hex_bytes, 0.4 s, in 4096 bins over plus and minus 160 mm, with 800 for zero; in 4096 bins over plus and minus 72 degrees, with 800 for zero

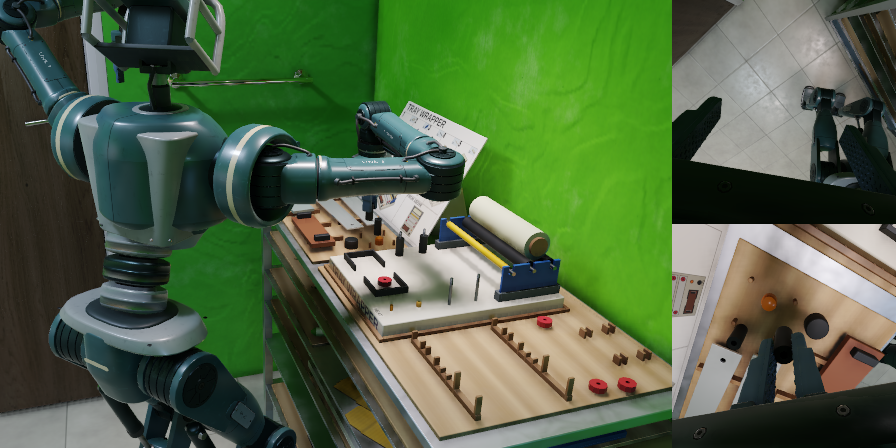R 92 534 1450, 0 100 0, -52 0 -85, 16. L -498 313 1720, 0 100 0, 86 0 -52, 110. Base. Camera 640, 1 37 93, 100 -3 0

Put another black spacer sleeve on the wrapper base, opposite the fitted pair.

B61A8D6307FE8087E9EC8800800800800800800000800800800
